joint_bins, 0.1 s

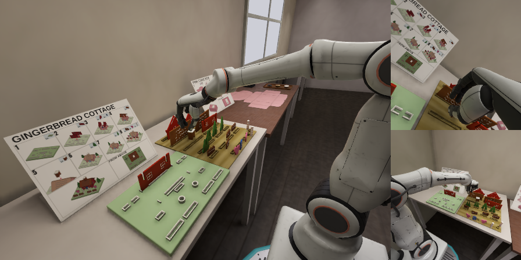R joints 15 -7 114 5 28 -28, 634 -114 129, 22 -9 -97, 97 -6 23, 16, tips 21 47 177, 34 85 178, 9 85 178, -14 57 94, -30 55 85. Torso joints 333. Base. Camera 177 470 482, 51 -73 -46, -83 -56 -5

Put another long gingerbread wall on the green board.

137 132 126 147 126 104 30 128 128 128 128 128 128 128 128 128 128 128 128 128 128 128 128 128 128 128
